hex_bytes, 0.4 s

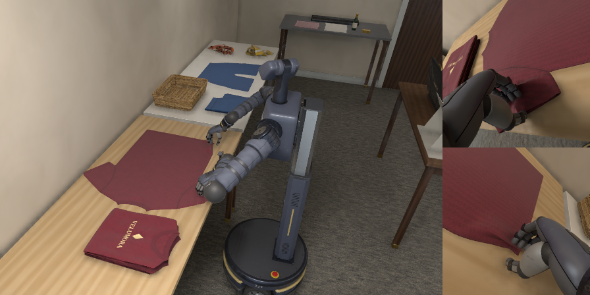R 3 1238 1879, 0 100 1, -96 0 27, 27, tips 15 26 124, 21 68 125, 4 68 125, -13 69 122, -28 71 109. L -34 1237 1423, 0 100 0, 99 0 16, 28, tips 15 -25 124, 21 -68 126, 4 -68 126, -12 -69 122, -28 -71 109. Base. Camera 1254, 2 56 83, 100 -4 0

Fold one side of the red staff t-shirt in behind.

8017FF80E800800800B6780080080080080080080080080080080080080080080080180082A800800800B51800800800800800800800800800800800800800800800800800800
